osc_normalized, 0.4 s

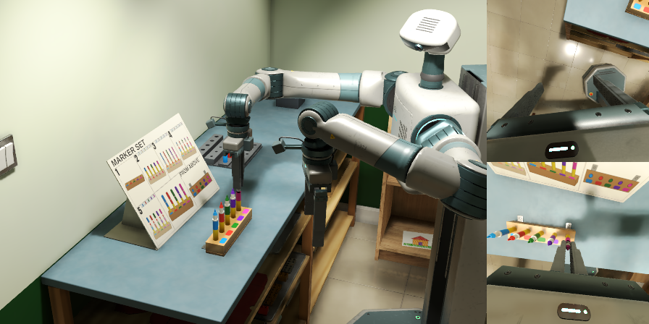R 603 -51 932, 0 0 -100, -40 -92 0, 11. L 445 453 1082, 0 0 -100, 0 -100 0, 128. Base. Camera 655 1699 1836, -3 -90 -43, -100 4 0

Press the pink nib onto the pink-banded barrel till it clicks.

[0.000, -0.001, -0.087, 0.000, 0.000, 0.000, 1.00, 0.000, 0.000, 0.000, 0.000, 0.000, 0.000, -1.00, 0.000, 0.000, 0.000]
